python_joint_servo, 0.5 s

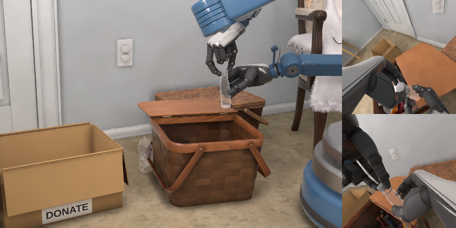R joints 25 12 -65 88 3 -25 95, 627 273 351, -2 85 -53, 100 3 2, 32, tips 21 40 176, 30 95 178, 6 93 178, -17 89 173, -39 92 155. L joints 46 47 -64 113 38 -112 129, 629 301 435, -2 -15 -99, -24 -96 15, 27, tips 20 -40 176, 33 -88 177, 8 -89 178, -15 -61 79, -31 -60 72. Torso joints 19. Camera -818 1391 807, 82 -48 -30, -50 -87 3
right.servo_j([0.442, 0.207, -1.128, 1.529, 0.055, -0.444, 1.662])
right.gripper.move(0.032)
right.move_thumb(0.021, 0.040, 0.176)
right.move_index(0.030, 0.095, 0.178)
right.move_middle(0.006, 0.093, 0.178)
right.move_ring(-0.017, 0.089, 0.173)
right.move_little(-0.039, 0.092, 0.155)
left.servo_j([0.802, 0.817, -1.110, 1.972, 0.666, -1.956, 2.259])
left.gripper.move(0.027)
left.move_thumb(0.020, -0.040, 0.176)
left.move_index(0.033, -0.088, 0.177)
left.move_middle(0.008, -0.089, 0.178)
left.move_ring(-0.015, -0.061, 0.079)
left.move_little(-0.031, -0.060, 0.072)
torso.move(0.019)

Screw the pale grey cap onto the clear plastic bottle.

right.servo_j([0.443, 0.210, -1.127, 1.533, 0.056, -0.443, 1.662])
right.gripper.move(0.018)
right.move_thumb(0.025, 0.072, 0.166)
right.move_index(0.029, 0.075, 0.172)
right.move_middle(0.007, 0.080, 0.173)
right.move_ring(-0.017, 0.090, 0.173)
left.servo_j([0.731, 0.894, -1.059, 2.055, 0.635, -1.824, 2.334])
left.gripper.move(0.012)
left.move_thumb(0.024, -0.074, 0.164)
left.move_index(0.031, -0.073, 0.172)
left.move_middle(0.008, -0.070, 0.170)
left.move_ring(-0.014, -0.060, 0.079)
